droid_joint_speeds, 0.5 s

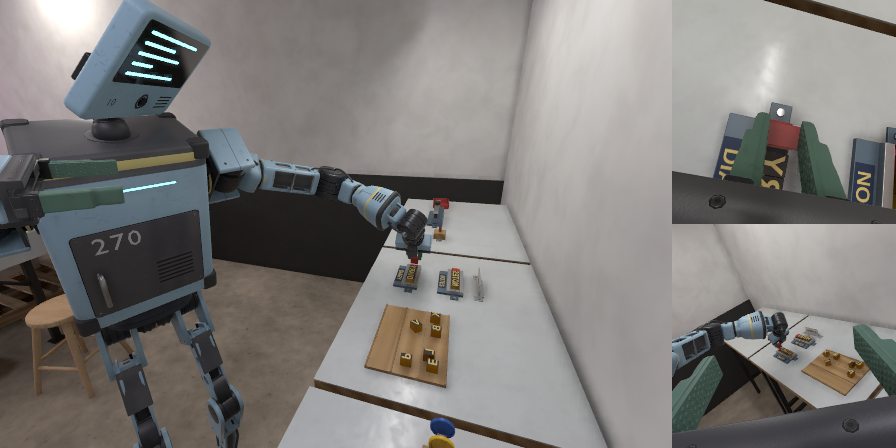R joints 72 38 -23 121 -75 56 -5, 412 -72 492, 14 99 -8, 98 -15 -13, 110. L joints 57 73 -56 68 -132 87 116, 355 747 63, -27 54 -79, 89 46 1, 24. Torso joints 481. Base. Camera 918 -134 578, -69 63 -36, 68 73 -3

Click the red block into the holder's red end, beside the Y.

[0.00, 0.00, 0.00, 0.00, 0.00, 0.00, 0.00, 0.00, -0.02, -0.03, -0.01, -0.03, -0.01, -0.03, 0.02, 0.86, 0.000, 0.000, 0.000, 0.000]
